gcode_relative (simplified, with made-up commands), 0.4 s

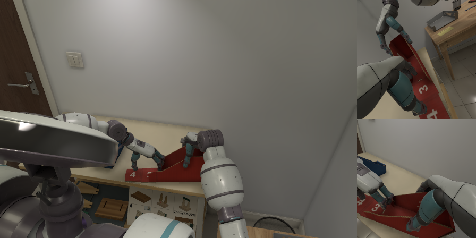R 728 -18 956, -8 30 -95, 94 33 3, 85, tips 21 3 155, 30 108 155, 6 110 155. L 668 153 872, 2 -5 -100, -36 93 -5, 93, tips 21 0 153, 30 -115 154, 6 -113 155. Base. Camera -170 -314 1913, 74 27 -62, 34 -94 0

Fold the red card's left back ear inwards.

T1 G91 G1 X0.0 Y0.0 Z0.0 A0.0 B0.0 C0.0 S70.5
T2 G91 G1 X14.6 Y-6.6 Z2.2 A0.0 B0.0 C0.0 S94.7
T2 M100 (index) -0.1 0.1 1.0
T2 M100 (middle) 0.1 -1.6 -0.8
